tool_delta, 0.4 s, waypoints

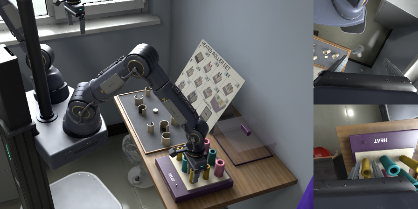R 159 1079 982, 1 100 1, -35 0 94, 37. L -369 791 1654, 0 100 0, -62 0 78, 110. Base. Camera 1161, 1 60 80, 100 -2 0

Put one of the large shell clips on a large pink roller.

R500504452500500497500 L500500500500500500500 B500500500
